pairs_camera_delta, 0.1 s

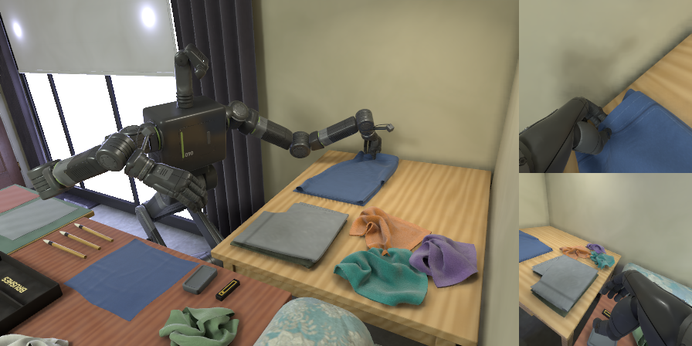R -173 70 930, 34 68 65, 90 -3 -44, 45, tips 15 17 124, 21 77 125, 4 77 125, -13 77 122, -28 79 109. L 520 -71 1619, 5 93 37, -59 33 -74, 0, tips 16 -47 120, 23 -61 126, 5 -57 125, -12 -53 122, -28 -53 109. Base. Camera 1413, -7 -92 -40

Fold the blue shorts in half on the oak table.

R: position x=+0 y=+0 z=+0 grip=+1 thumb thumb_x=+0 thumb_y=+1 thumb_z=+0 index index_x=+0 index_y=-1 index_z=+0 middle middle_x=+0 middle_y=-1 middle_z=+0 ring ring_x=+0 ring_y=+0 ring_z=+0 little little_x=+0 little_y=+0 little_z=+0 | L: position x=-2 y=-13 z=-9 rotation rx=+0.6 ry=+0.2 rz=-0.5 thumb thumb_x=+5 thumb_y=-30 thumb_z=-19 index index_x=-4 index_y=+27 index_z=-12 middle middle_x=+1 middle_y=+12 middle_z=-5 ring ring_x=+0 ring_y=+1 ring_z=+0 little little_x=+0 little_y=+0 little_z=+0
